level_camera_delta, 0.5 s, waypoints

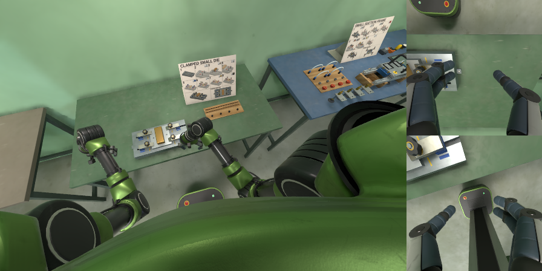R -66 778 300, 4 100 1, 99 -4 10, 69, tips 0 -44 146, 12 43 146, -12 43 147. L -529 767 251, 1 100 1, -98 1 -20, 70, tips 0 44 145, 12 -43 147, -12 -43 147. Base. Camera 957, 0 90 43, 100 0 0

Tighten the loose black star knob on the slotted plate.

R586505434499512505501t500500500i500500500m500500500 L501499499500500500501t500500500i500500500m500500500 B500500500
